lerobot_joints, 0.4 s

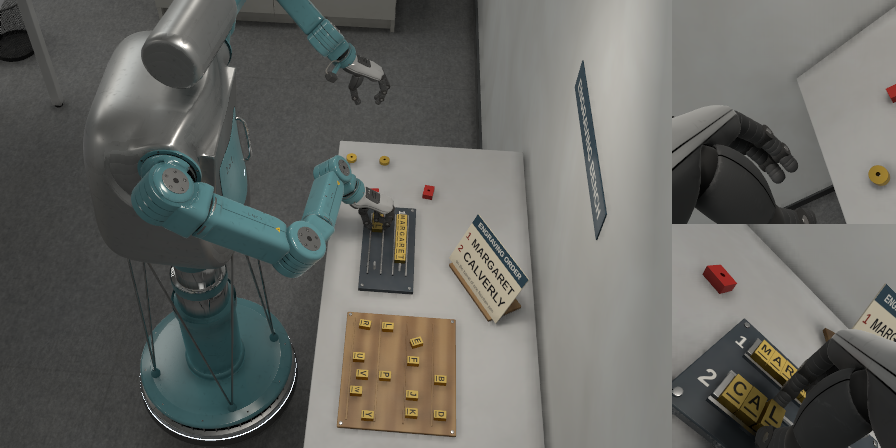R joints 59 0 -93 81 15 -81 91, 454 72 834, 3 0 -100, 100 -1 3, 11, tips 15 28 124, 15 63 125, 6 45 63. L joints 85 86 -100 132 39 -62 76, 407 369 979, 0 -1 -100, -97 -24 0, 35, tips 15 -22 124, 24 -72 125, 6 -72 125. Torso joints 363. Base. Camera 458 -1265 2446, -5 64 -77, 100 8 0
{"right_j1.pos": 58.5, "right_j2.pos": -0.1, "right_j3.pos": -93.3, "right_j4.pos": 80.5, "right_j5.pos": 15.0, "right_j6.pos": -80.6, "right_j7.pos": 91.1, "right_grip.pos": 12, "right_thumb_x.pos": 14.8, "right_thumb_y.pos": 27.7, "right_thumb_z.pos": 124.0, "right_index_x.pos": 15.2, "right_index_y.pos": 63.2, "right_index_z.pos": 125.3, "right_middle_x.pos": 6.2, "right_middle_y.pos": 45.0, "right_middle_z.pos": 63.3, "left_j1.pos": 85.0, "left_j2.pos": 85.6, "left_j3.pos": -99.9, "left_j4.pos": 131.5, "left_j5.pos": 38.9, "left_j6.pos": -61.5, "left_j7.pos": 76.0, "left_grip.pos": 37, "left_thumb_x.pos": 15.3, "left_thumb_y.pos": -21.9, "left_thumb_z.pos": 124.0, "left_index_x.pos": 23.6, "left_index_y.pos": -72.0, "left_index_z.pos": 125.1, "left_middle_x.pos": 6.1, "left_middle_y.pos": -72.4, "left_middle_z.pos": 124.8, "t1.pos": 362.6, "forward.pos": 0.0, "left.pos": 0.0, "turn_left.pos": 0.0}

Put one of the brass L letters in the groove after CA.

{"right_j1.pos": 58.1, "right_j2.pos": -0.7, "right_j3.pos": -93.4, "right_j4.pos": 79.3, "right_j5.pos": 14.5, "right_j6.pos": -80.0, "right_j7.pos": 91.2, "right_grip.pos": 0, "right_thumb_x.pos": 15.8, "right_thumb_y.pos": 40.3, "right_thumb_z.pos": 120.4, "right_index_x.pos": 17.1, "right_index_y.pos": 50.5, "right_index_z.pos": 121.5, "right_middle_x.pos": 6.1, "right_middle_y.pos": 44.5, "right_middle_z.pos": 63.6, "left_j1.pos": 85.0, "left_j2.pos": 85.6, "left_j3.pos": -99.9, "left_j4.pos": 131.5, "left_j5.pos": 38.9, "left_j6.pos": -61.5, "left_j7.pos": 76.0, "left_grip.pos": 37, "left_thumb_x.pos": 15.4, "left_thumb_y.pos": -21.5, "left_thumb_z.pos": 124.1, "left_index_x.pos": 23.5, "left_index_y.pos": -72.1, "left_index_z.pos": 125.2, "left_middle_x.pos": 6.1, "left_middle_y.pos": -72.7, "left_middle_z.pos": 124.9, "t1.pos": 362.6, "forward.pos": -0.1, "left.pos": -0.1, "turn_left.pos": 0.0}
